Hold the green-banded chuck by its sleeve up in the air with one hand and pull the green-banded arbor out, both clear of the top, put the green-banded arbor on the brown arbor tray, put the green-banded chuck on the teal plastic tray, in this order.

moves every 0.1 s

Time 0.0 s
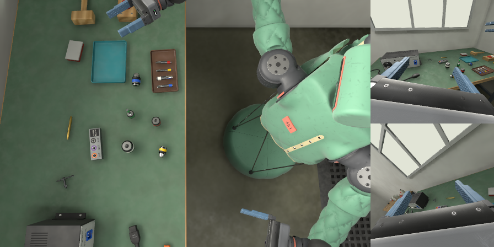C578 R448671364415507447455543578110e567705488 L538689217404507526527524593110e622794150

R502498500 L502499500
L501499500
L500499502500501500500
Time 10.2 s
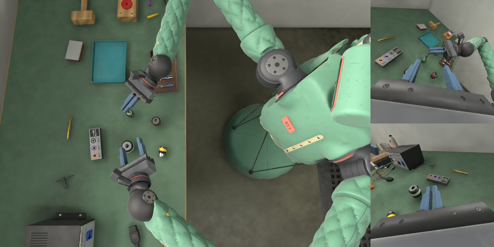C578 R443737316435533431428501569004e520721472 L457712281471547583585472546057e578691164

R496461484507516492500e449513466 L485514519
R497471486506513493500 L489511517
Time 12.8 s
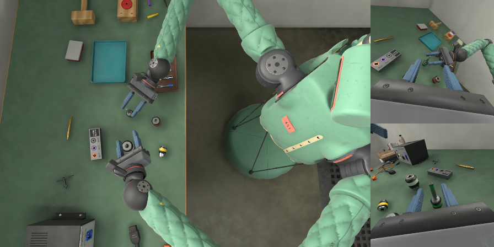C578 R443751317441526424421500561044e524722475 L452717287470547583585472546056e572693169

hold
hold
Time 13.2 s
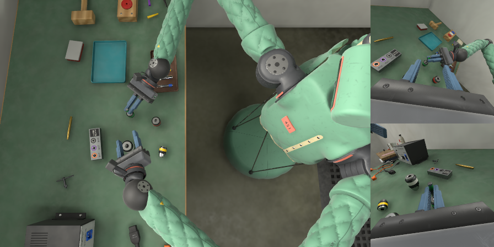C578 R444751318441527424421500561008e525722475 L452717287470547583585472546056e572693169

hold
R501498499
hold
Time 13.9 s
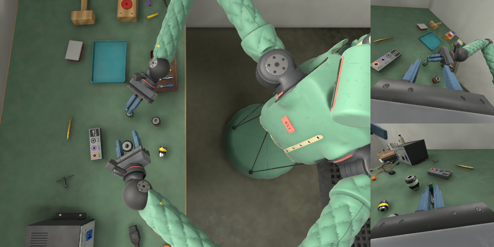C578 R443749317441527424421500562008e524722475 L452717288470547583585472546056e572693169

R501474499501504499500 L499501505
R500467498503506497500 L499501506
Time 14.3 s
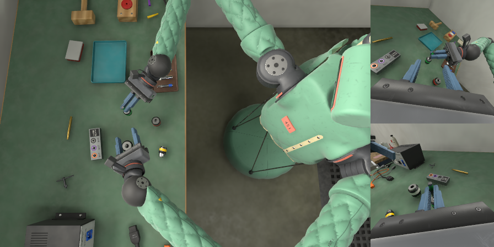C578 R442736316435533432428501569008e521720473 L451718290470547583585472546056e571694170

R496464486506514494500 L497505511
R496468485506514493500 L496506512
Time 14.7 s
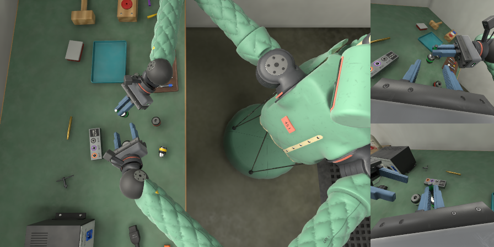C578 R441726311428544447441501581008e504725461 L449721295471547583585472545056e567695173

R499476487505512495500 L497503510
R500482490504509497500 L499502507
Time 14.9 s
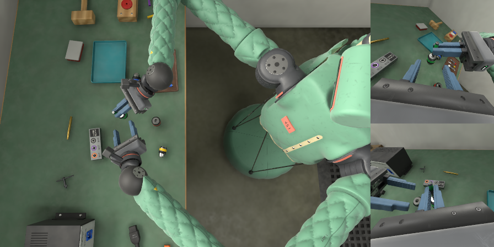C578 R440720308425550456450500586008e494727453 L447723297471547583585472545056e565695175

R500489495 L500501504
R501494498500502500500 L502499502
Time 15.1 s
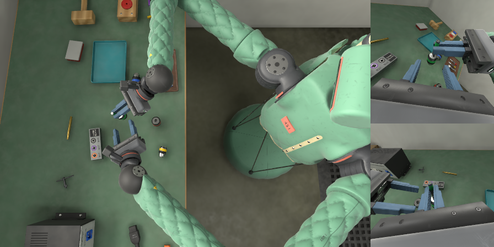C578 R440719307424551459452500588008e490728449 L447723298471547583585472545056e565696176

hold
hold
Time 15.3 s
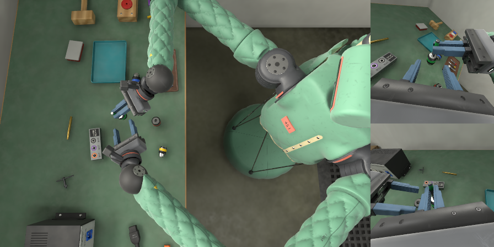C578 R440719307424551459452500588008e490728449 L447723298470547583585472546056e565695176

hold
R501498499
R501498499
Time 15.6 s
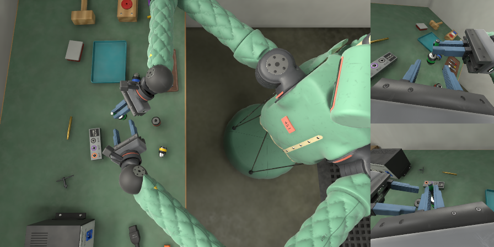C578 R440719307424551459452500588008e490728448 L447723298470547583585472546056e565696176

R501498499 L502498500
hold
hold
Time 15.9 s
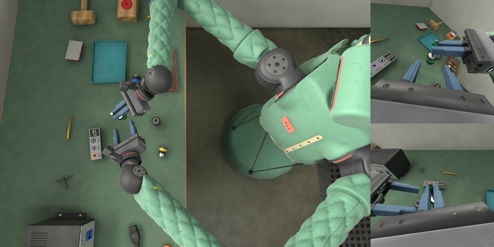C578 R439719306424551459452500588008e490728448 L447723298470547583585472546056e565696176

hold
L499502506500500501500
L496506513
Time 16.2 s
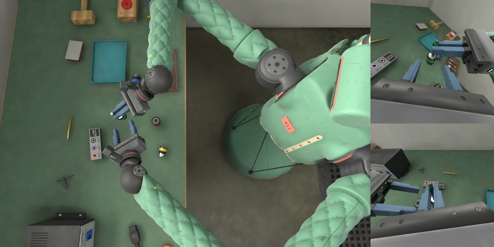C578 R439719306424551459452500588008e490728448 L447723298470547583585472546056e564696176

L494510519499500501500
L493511521
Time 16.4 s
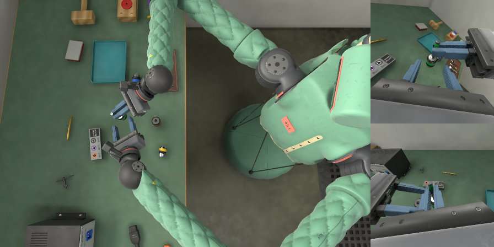C578 R439719306424551459452500588008e490728448 L446726303470547583585473546056e562697179

L494510520
L495508517
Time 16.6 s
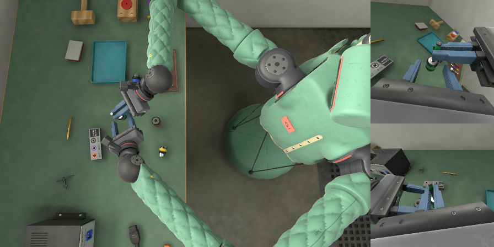C578 R439719307424551459452500588008e490728448 L444729307470547583585474546056e559697182

L497504511
L499503508e491504511
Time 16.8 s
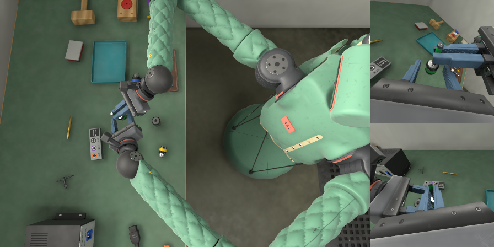C578 R439719306424551459452500588008e489728448 L443730310470547583585474546056e558698184

Re500498500 Le493503508
hold
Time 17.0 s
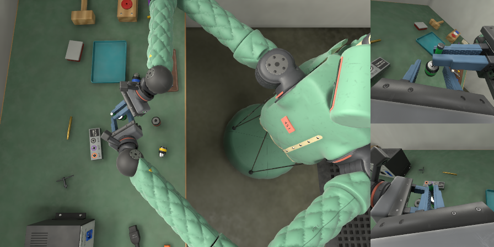C578 R439719306424551459452500588008e490728448 L442731311470547583585474546056e557697185

hold
L501498500500500500460
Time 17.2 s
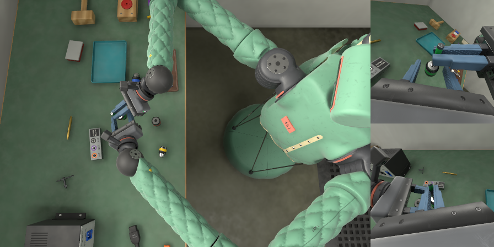C578 R439719306424551459452500588008e490728448 L443731311470547583585474546056e557697185

L501498500500500500460
L501498500500500500460
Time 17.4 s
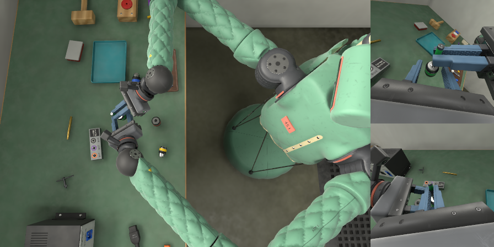C578 R439719306424551459452500588008e490728448 L442731311470547583585474546050e557697185

L502498500500500500461
L502498500
hold
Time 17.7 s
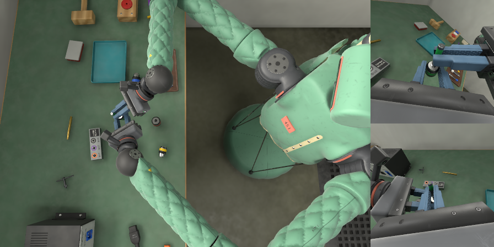C578 R439719306424551459452500588008e490728448 L442731311470547583585473546030e557697185

hold
hold
R501496499499495500500 L502499500500502501500
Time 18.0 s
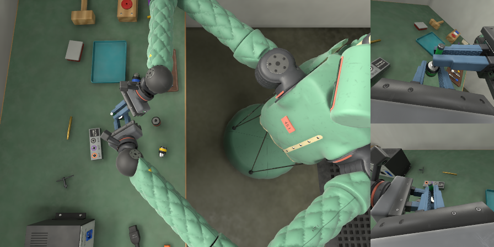C578 R439719306425551459452500588008e490728448 L442731311470547583585474546030e557697185

R501494499498490499500 L503499500501505501500
R501493499496486498500 L503500501502508501500
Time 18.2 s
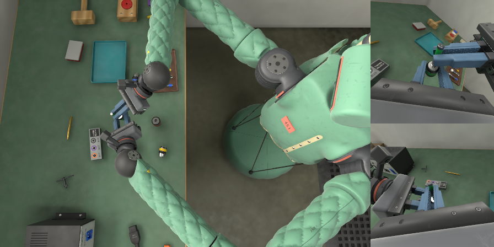C578 R439719306429551451445503583008e492727451 L442730311473546585587474542030e557700185

R501494499495483498500 L503501501502509501500
R501494499495481499500 L503502501502510501500
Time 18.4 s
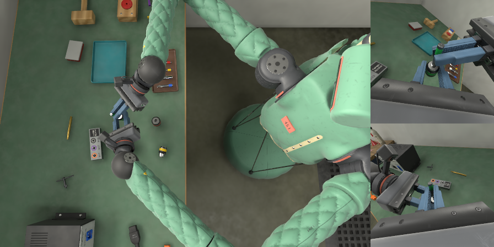C578 R439719306437551441435507575008e496726455 L442730310478544587590474536030e555705185

R502494500495480499500 L504501502502511502500
R502494500495480499500 L504501502502511502500
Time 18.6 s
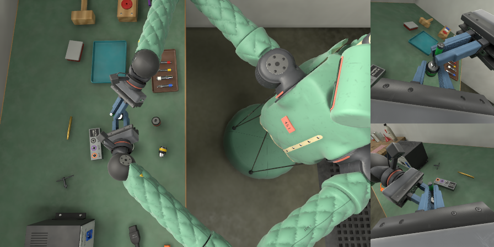C578 R439718306447550431425510565008e501725459 L443730311484542589592475528030e554710186

R502494500495481499500 L504501502502511501500
R501494500495484499500 L504501501502509501500
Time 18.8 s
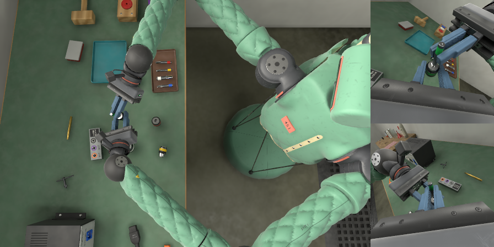C578 R440718305458548423417513554008e504724461 L443731311491541591594475521030e552714187

R501494500496489499500 L503501501502507501500
R501495500499499501500 L502499500500502500500
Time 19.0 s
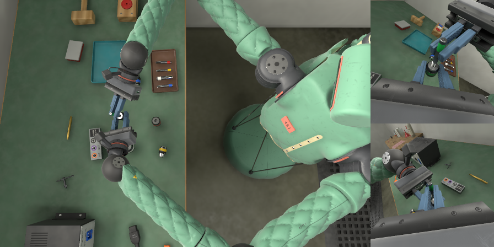C578 R439717306463546420414515549008e505724462 L443731311494540592595475517030e551717188

R501497500502507502500 L502498500499496499500
R502498500504514502500 L502497499498492499500
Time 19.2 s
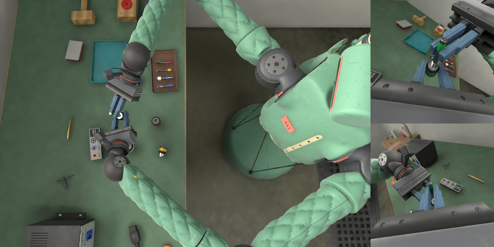C578 R439717306458547422416513553008e505724462 L443731311492541591595474520030e551716188

R501498500504518502500 L502498499498491499500
R500497500505520502500 L501498499498490499500
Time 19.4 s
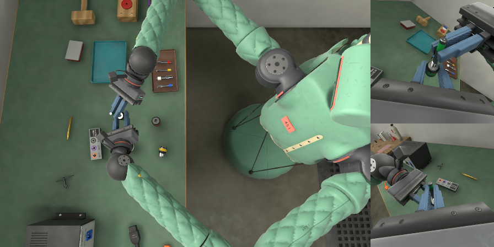C578 R439717306446549432425510566008e502724460 L443731311485543589592474528030e553713186

R500497500505520503500 L500499500497489499500
R500497500505519503500 L500498500497489499500
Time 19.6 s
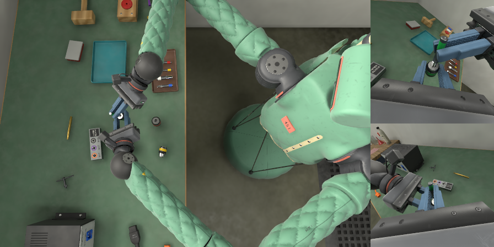C578 R439717306438550439433507574008e498726457 L443731311480544588590474534030e554708185

R501497501504518503500 L501498500498490499500
R501496500503516502500 L502498499498492499500
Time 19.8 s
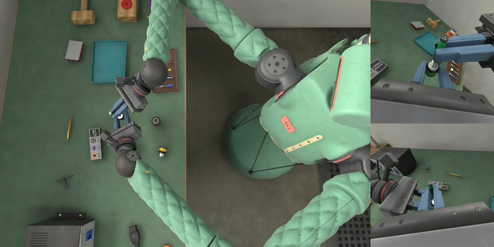C578 R439717306430550449443503582008e493727452 L443731311474546585587474541030e556703185

R501497500503512501500 L502499499498494500500
R501498500502507501500
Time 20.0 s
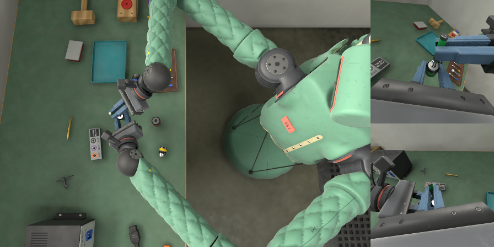C578 R439716306425551458452501587008e490728448 L443732311470547583585474546030e557699184

R502498500 L501498500500499500500
L502498500
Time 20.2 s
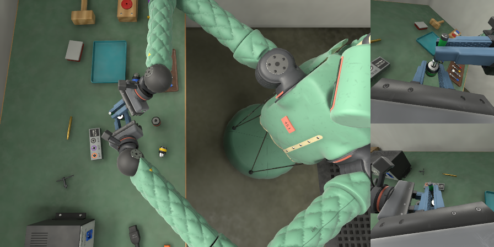C578 R439716306424550459453500588008e489728447 L442732311470547583585474546030e557698184

hold
hold
R501494499
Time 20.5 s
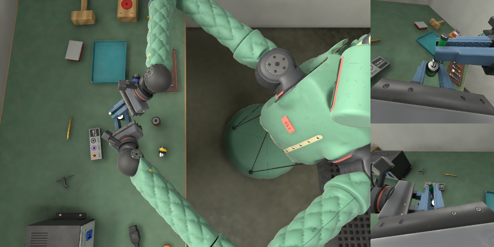C578 R439716306424550459452500588008e489728447 L443732311470547583585474546030e557699184

R500490500501500499500
R500488503502501496500 L501498502
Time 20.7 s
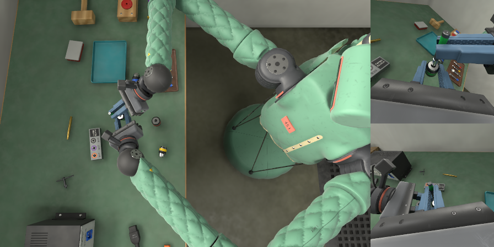C578 R438715306424551459452500588008e488728446 L443732311470547583585474546030e557699184

R502489510502503492500 L500498504
R509500523503504488500 L500499506499499501500
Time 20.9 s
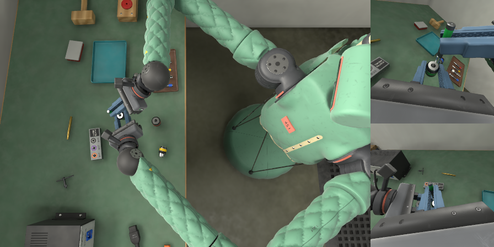C578 R438713308426556461454501589008e487728445 L442732312470547583585474546030e557699185

R516512536504505485500 L500499509
R520518545505506483500 L500499512499499502500
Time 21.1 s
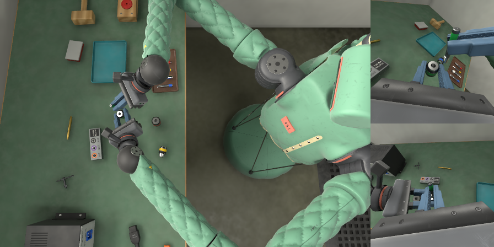C578 R441715315431564465457504590008e491726450 L442732313469548582585475547030e556697186

R521520546505506483500 L498499514
R521522545505506483500 L497500515499499502500
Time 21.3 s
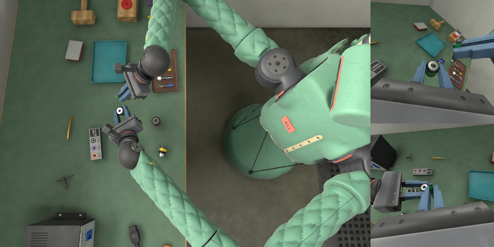C578 R445720325438573470462506592008e498725456 L441732316468548582585476547030e555697188

R520522544505505483500e530495526 L496501516498499503500
R520521545506505483500e531497525 L496501519498499503500e489496520
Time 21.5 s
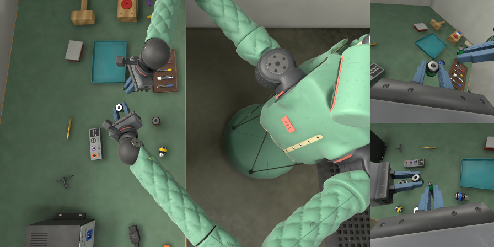C578 R449725334446581475466507594008e505723462 L440733320466548581585478548030e554695191

R521520546505506483500 L496501522498499503500e487497523
R522521546505506483500 L495501524498499503500e486497525
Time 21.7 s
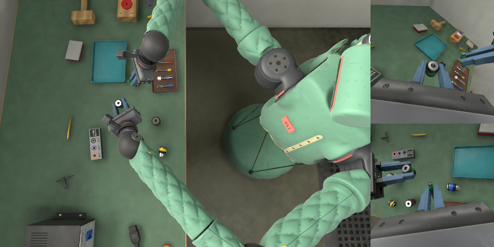C578 R452728341453586479469507595008e512723468 L440733323466549580585480549030e552693195

R522520545505506483500 L495502526498499504500
R522520545506506483500 L493502528498498504500
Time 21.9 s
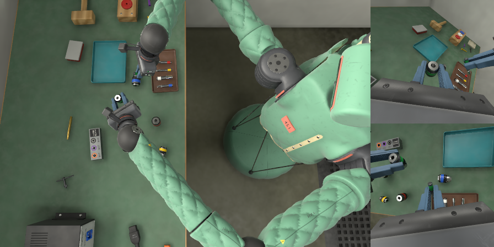C578 R457733350463591483474508596008e520721473 L438734328464549579585482549030e550691199

R522520545505506483500 L493502531498498504500
R521519544505505483500e533493517 L493502533497498504500
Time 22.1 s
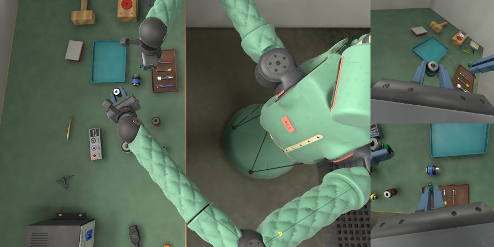C578 R462739362477597489481507598008e528719477 L436735336461549578585486551030e548689206

R522519544505505483500e531494514 L492502535497498505500
R522522544505506483500e530494512 L492503537497498505500
